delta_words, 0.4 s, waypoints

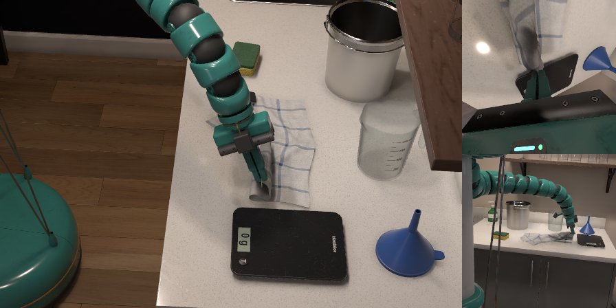R 98 1090 1065, 38 88 -29, 92 -38 6, 2. Camera 2078, 3 70 72, 100 -4 0

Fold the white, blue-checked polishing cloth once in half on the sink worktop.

R right 2 down 5 tipaway 0 open 1
